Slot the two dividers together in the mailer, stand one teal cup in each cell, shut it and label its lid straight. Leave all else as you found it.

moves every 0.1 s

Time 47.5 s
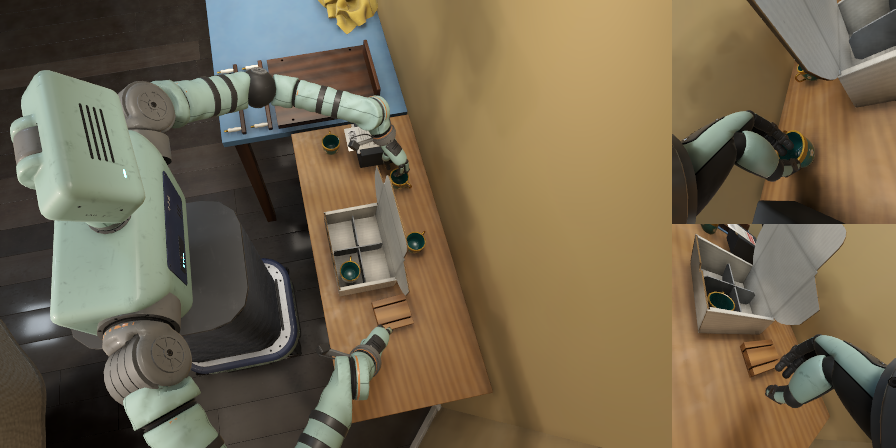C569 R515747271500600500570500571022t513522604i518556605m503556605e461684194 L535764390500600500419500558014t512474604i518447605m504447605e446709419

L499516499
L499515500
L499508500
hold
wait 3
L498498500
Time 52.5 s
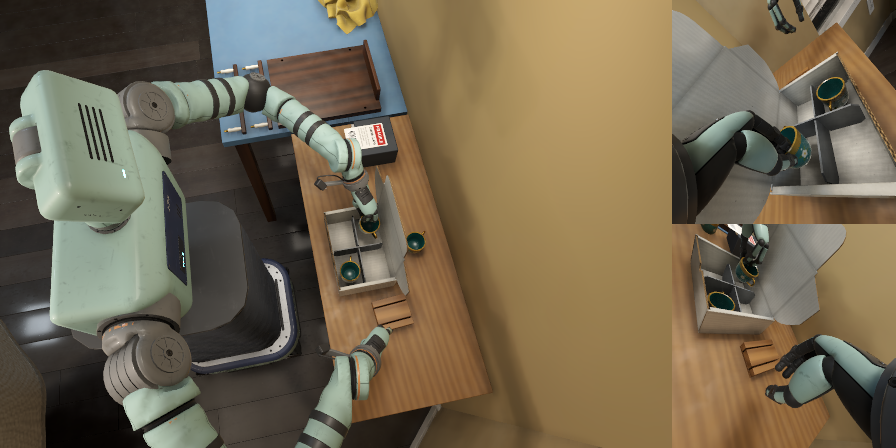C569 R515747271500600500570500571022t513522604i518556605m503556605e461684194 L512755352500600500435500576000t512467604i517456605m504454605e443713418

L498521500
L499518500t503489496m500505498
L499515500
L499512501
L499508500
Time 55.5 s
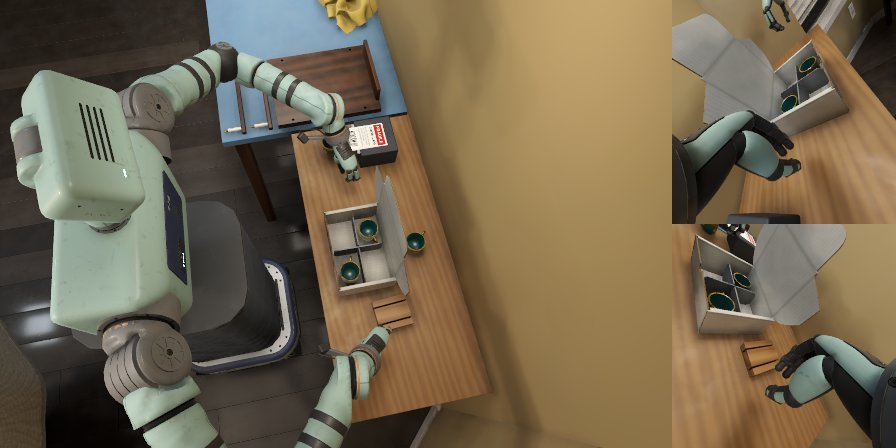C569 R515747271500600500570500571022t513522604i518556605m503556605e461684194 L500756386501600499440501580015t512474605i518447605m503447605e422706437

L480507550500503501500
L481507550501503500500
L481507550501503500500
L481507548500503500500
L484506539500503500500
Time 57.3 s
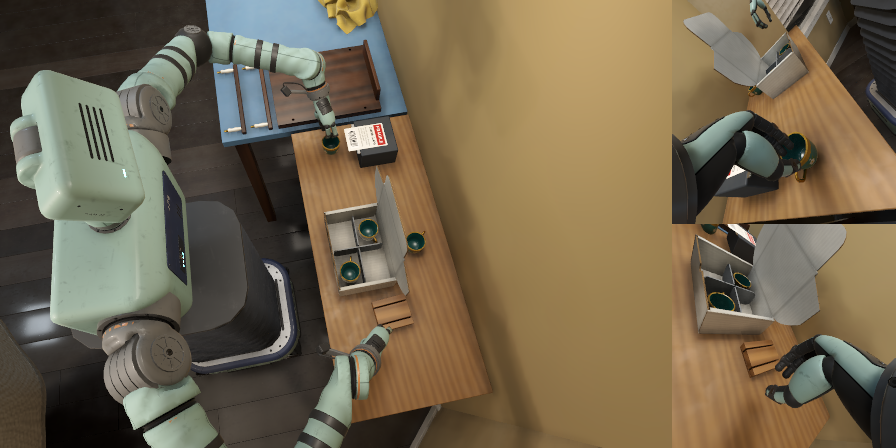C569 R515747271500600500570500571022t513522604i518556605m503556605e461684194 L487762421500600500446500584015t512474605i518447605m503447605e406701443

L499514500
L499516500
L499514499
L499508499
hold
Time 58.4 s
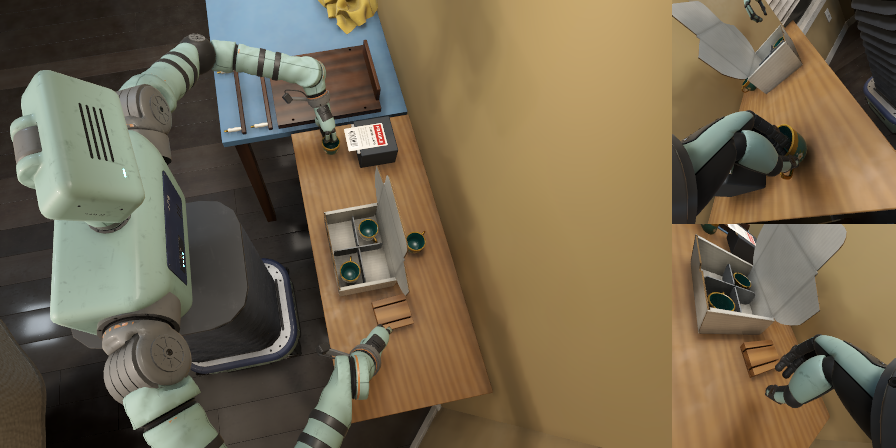C569 R515747271500600500570500571022t513522604i518556605m503556605e461684194 L487770421500600500446500584004t513469605i518452606m503452606e408705441

Li500506500m500506500
Lt500500499i500501499m500506500
Lt501494498i500505498m500501499
Lt501488496i499506497m500501498
Lt502483494i499507497m500501498
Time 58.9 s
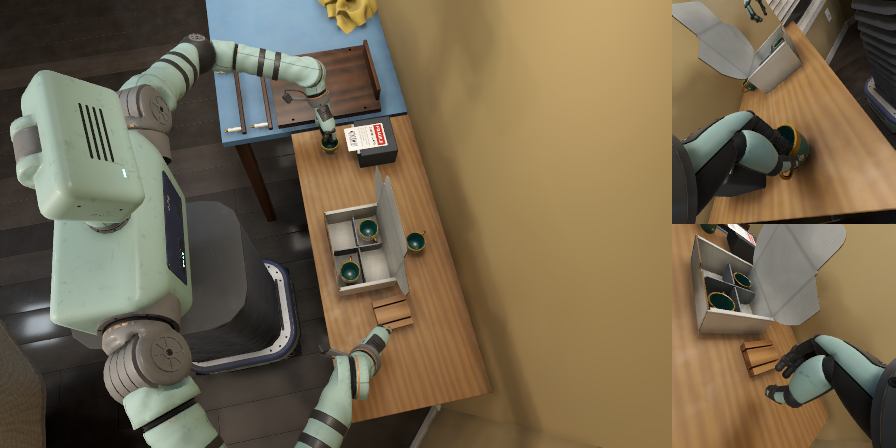C569 R515747271500600500570500571022t513522604i518556605m503556605e461684194 L487770421500600500446500584001t512470605i517457606m503455605e408705441

Li500505497
L499492500i500505497m500503498
L499480500501501500500t502486495i500505497
L500473495501501499500i499505497
L501472488
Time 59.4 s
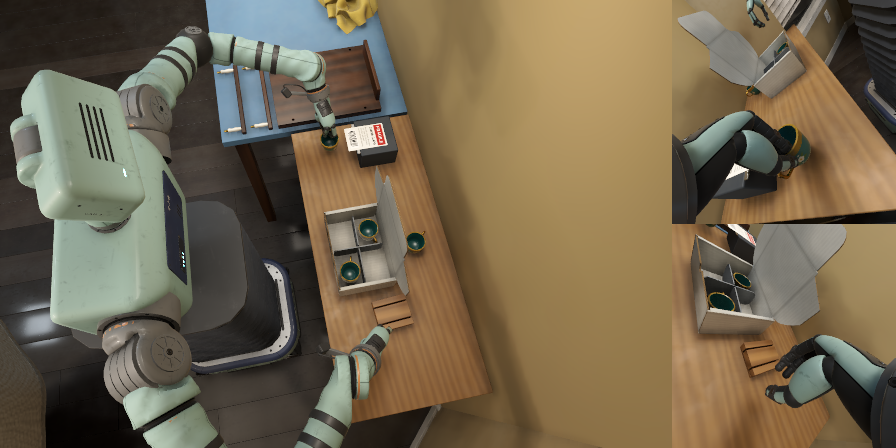C569 R515747271500600500570500571022t513522604i518556605m503556605e461684194 L487761420500600501447499585000t512469605i517457606m503454605e407701443

L502476476
L504481464501501499500
L505484456
L505485452500501499500
L504486451
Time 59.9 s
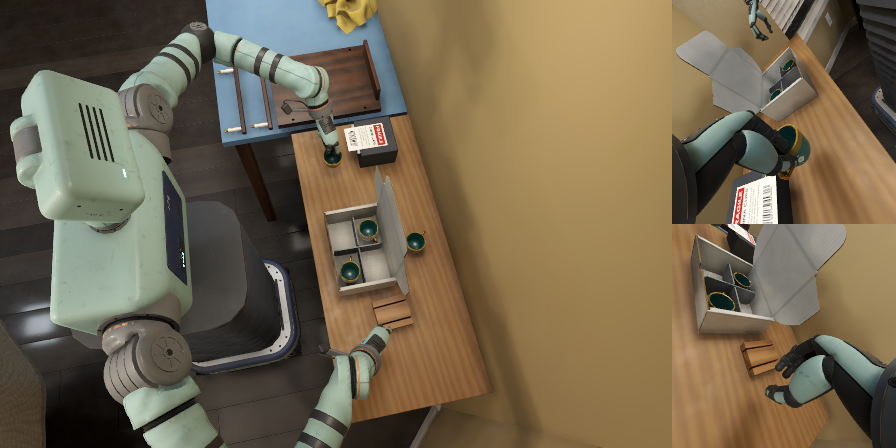C569 R515747271500600500570500571022t513522604i518556605m503556605e461684194 L490752398502600502448499586000t511469605i517457606m503454605e411699444

L504486451500501500500
L504485452500502500500
L504486451499501499500
L505489451
L505493451499500500500e529515481
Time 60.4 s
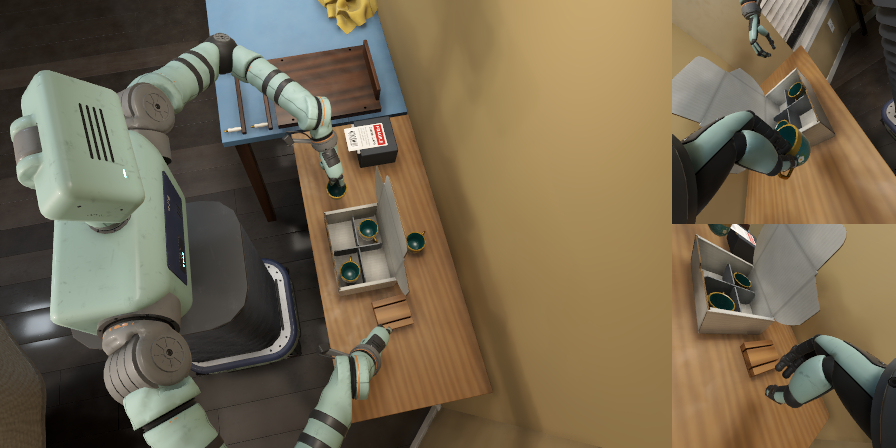C569 R515747271500600500570500571022t513522604i518556605m503556605e461684194 L492746374502600503449499586000t511469605i517457606m503454605e424702438

L506497451e530518476
L506501451499500501500t504486495i500505497m501504498
L506503456
L505502465499500500500
L502501477499500500500
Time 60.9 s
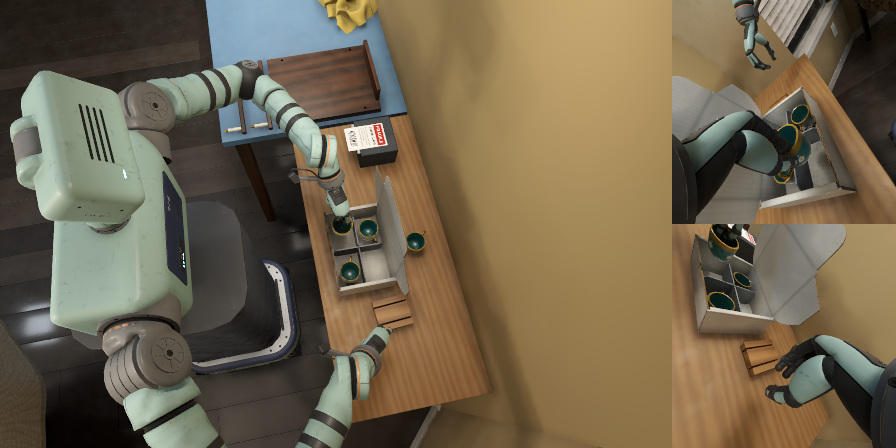C569 R515747271499600500570500571022t513522604i518556605m503556605e461684194 L496748349500600502449499586000t512469605i517457606m504454605e439710425

L500500491499500500500
hold
hold
hold
L499498501
L499498501
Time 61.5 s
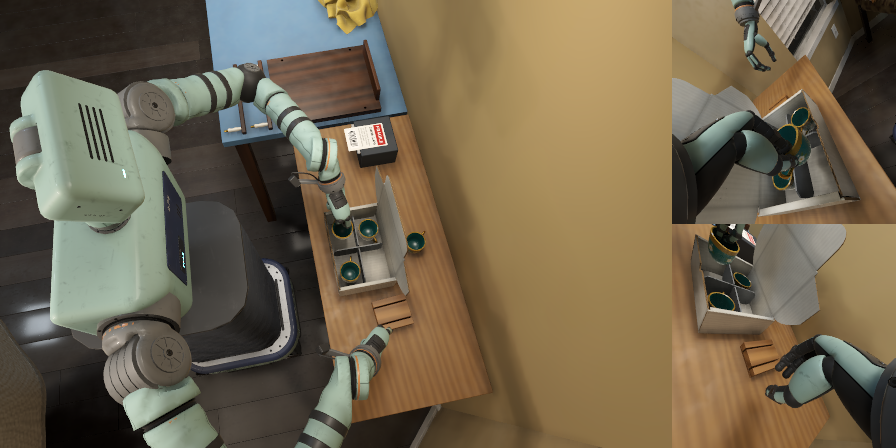C569 R515747271500600500570500571022t513522604i518556605m503556605e461684194 L496748346500600501449499586000t512469605i517457606m504454605e440710424

L499498502
hold
hold
hold
L499508500
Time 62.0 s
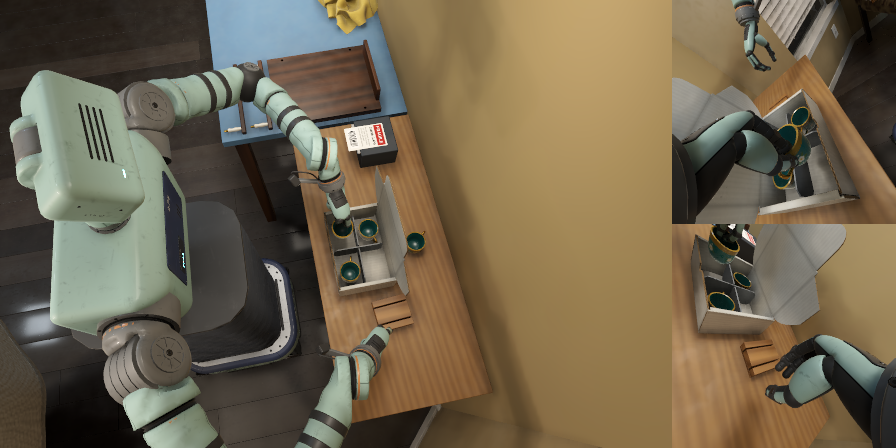C569 R515747271500600500570500571022t513522604i518556605m503556605e461684194 L496748347500600501449499586000t512469605i517457606m504454605e440710424

L499517499499500500500
L498520499
L498521501
L499520501
L499520500
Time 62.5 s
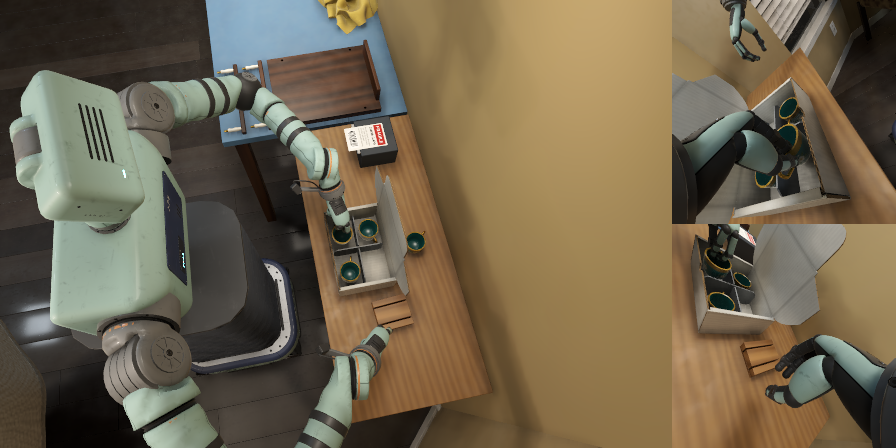C569 R515747271500600500570500571022t513522604i518556605m503556605e461684194 L496760347500600500450500586000t512469605i517457606m504454605e436716422

L499518500
L499515500
L499511500
L499508500
L499504501
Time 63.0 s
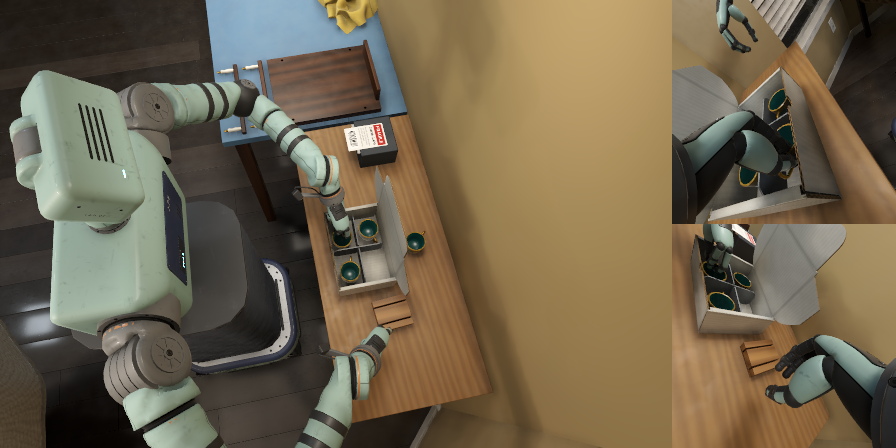C569 R515747271500600500570500571022t513522604i518556605m503556605e461684194 L496768347500600500449500586000t512469605i517457606m504454605e435720419

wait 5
L499499499
hold
hold
hold
Lt502493498i500502499m500502499
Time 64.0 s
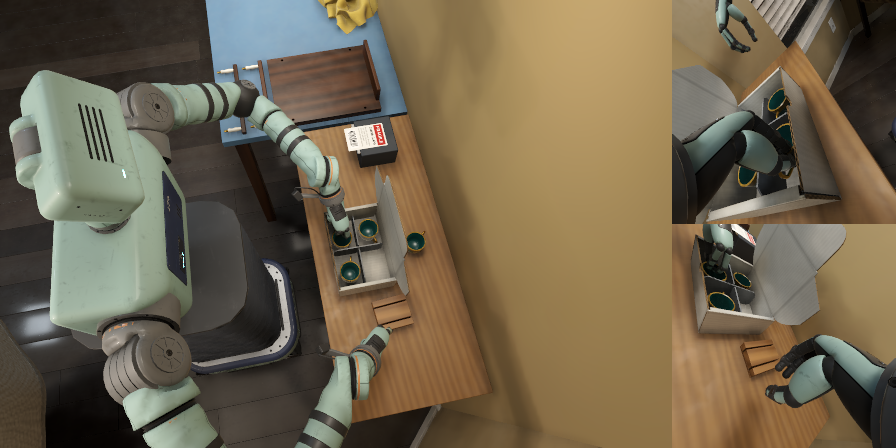C569 R515747271500600500570500571022t513522604i518556605m503556605e461684194 L496768346500600500449500586000t512469605i517457606m504454605e435720419

L499500500t500501500i500499500m500501500
Lm500499500
L499500500t500501500i500498501m500498500
L499499501t500501500i500497501m500497500
L499498501t501501499i500495501m500496500
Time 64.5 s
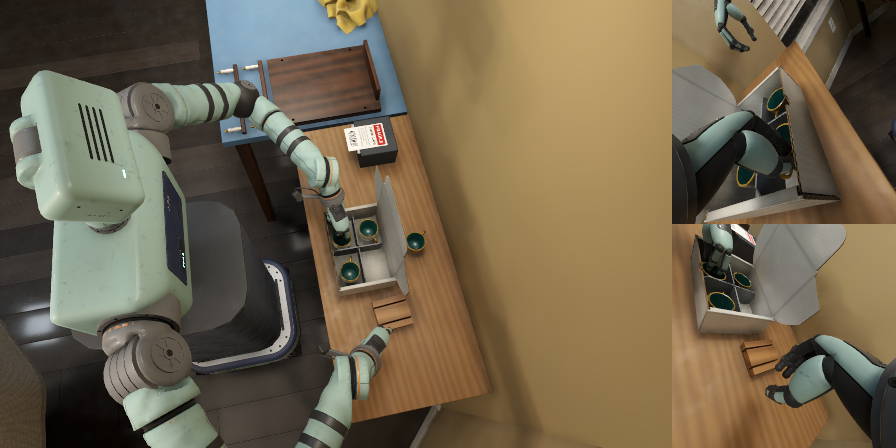C569 R515747271500600500570500571022t513522604i518556605m503556605e461684194 L496769346500600500450500586005t512472605i517456606m504452605e434720419

L499497500t501506499i500487500m500494500
L499496500t501504499i500491499
L499489501500499500500t500502500i500493499
L499481501i500498499
L499474501e505491504
